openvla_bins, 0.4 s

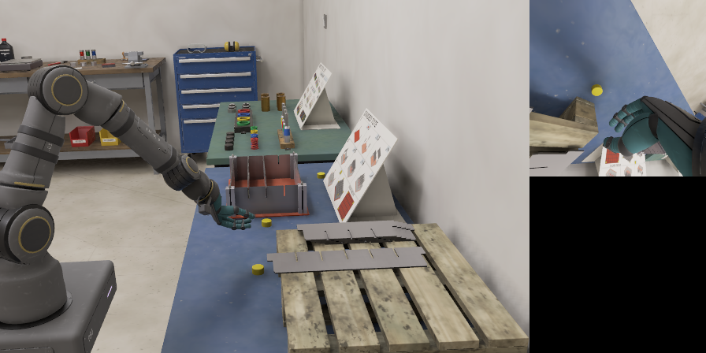R -39 103 1323, 95 22 23, -32 57 76, 18, tips 12 24 105, 20 54 106, 6 54 105. Base. Camera 1444, -3 -95 -32

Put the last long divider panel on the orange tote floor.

138 141 51 31 154 75 56 128 128 128 128 128 128 128 128 128 128 128 128
